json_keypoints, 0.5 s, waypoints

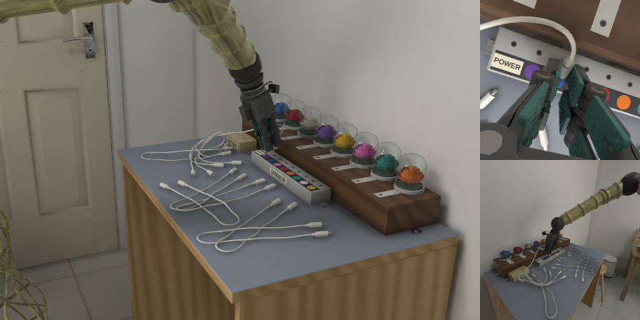R 878 -1 91, 34 10 -93, 26 -96 0, 11. Base. Camera 460 -1413 591, 22 91 -35, 97 -23 1
{"arm": {"points": [836.3, -12.6, 203.0, 873.6, 13.8, 91.0, 881.7, -15.8, 90.9]}, "base": [0.0, 0.0, 0.000]}

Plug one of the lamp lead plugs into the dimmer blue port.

{"arm": {"points": [837.0, -8.6, 199.8, 878.8, 11.1, 88.7, 883.1, -8.5, 88.6]}, "base": [0.1, 0.0, 0.000]}
